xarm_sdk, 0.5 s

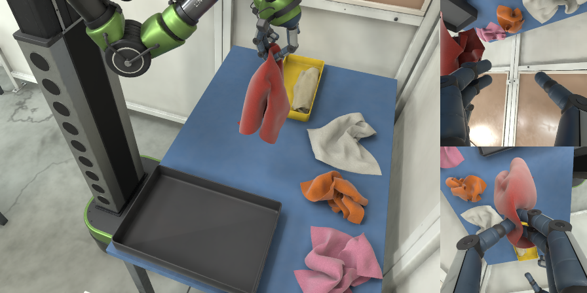R 538 -24 407, 0 0 -100, -99 14 0, 0, tips 0 -5 142, 12 8 145, -12 7 144. L 518 179 351, 64 -52 -57, 63 78 0, 60, tips 0 39 145, 12 -38 147, -12 -38 146. Base. Camera 678 -722 892, -24 61 -75, 93 37 0
right.set_servo_cartesian([537.5, -23.9, 407.2, -179.9, -0.2, -98.3])
right.set_gripper_position(0)
right.move_thumb(0.0, -5.0, 142.1)
right.move_index(11.5, 8.0, 145.0)
right.move_middle(-11.5, 6.6, 144.3)
left.set_servo_cartesian([517.9, 179.3, 351.0, 179.7, 55.6, 140.7])
left.set_gripper_position(402)
left.move_thumb(0.0, 38.8, 145.2)
left.move_index(11.5, -38.2, 146.7)
left.move_middle(-11.5, -37.7, 146.3)
base.move(0.0, 0.0, 0.0)

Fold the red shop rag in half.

right.set_servo_cartesian([554.3, -27.3, 436.7, -179.6, -0.1, -87.8])
right.move_thumb(0.0, 8.2, 134.9)
right.move_index(11.5, -4.6, 139.5)
right.move_middle(-11.5, -4.9, 139.1)
left.set_servo_cartesian([484.2, 140.2, 351.1, 180.4, 65.7, 136.9])
left.set_gripper_position(404)
left.move_thumb(0.0, 38.8, 145.1)
left.move_index(11.5, -38.0, 146.7)
left.move_middle(-11.5, -37.5, 146.3)
base.move(-0.1, -0.1, 0.0)
